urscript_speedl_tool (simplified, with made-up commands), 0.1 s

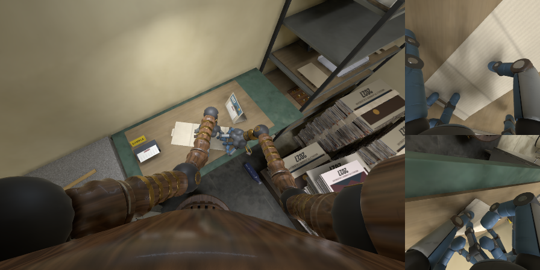R 144 1064 450, -64 77 8, -76 -64 10, 22, tips 0 -7 182, 34 0 132, 0 34 132, -34 0 132. L 44 1067 502, 0 100 0, -99 0 10, 102, tips 0 61 178, 145 0 159, 0 -61 179, -144 0 159. Camera 1099, 0 90 43, 100 0 0

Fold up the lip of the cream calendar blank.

right: speedl(in_tool([0.003, -0.092, -0.089, 0.20, 0.00, -0.05]), a=5)
right: rq_move(228)
right: set_thumb([0.000, 0.045, -0.019])
right: set_index([0.000, 0.000, 0.000])
right: set_middle([0.000, 0.000, 0.000])
right: set_ring([0.000, 0.000, 0.000])
left: speedl(in_tool([-0.028, -0.013, 0.019, -0.05, 0.01, 0.13]), a=5)
left: rq_move(118)
left: set_thumb([0.000, 0.000, 0.000])
left: set_index([0.000, 0.000, 0.000])
left: set_middle([0.000, 0.000, 0.000])
left: set_ring([0.000, 0.000, 0.000])
